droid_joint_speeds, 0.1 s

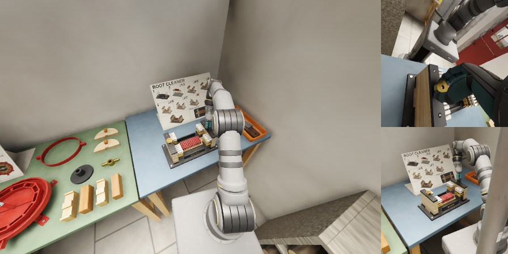R joints 10 44 -5 60 13 111 -164, 464 -72 141, 0 0 -100, -87 49 0, 23, tips 13 21 104, 21 56 105, 5 57 105. Torso joints 507. Base. Camera 17 140 658, 66 -16 -74, -23 -97 0

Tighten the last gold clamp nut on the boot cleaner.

[0.17, -0.50, -0.18, 0.82, 0.84, -0.89, 1.37, 0.89, -0.010, -0.038, 0.010, -0.005, 0.024, 0.001, 0.003, 0.009, 0.001, 0.000, 0.000, 0.000, 0.00]
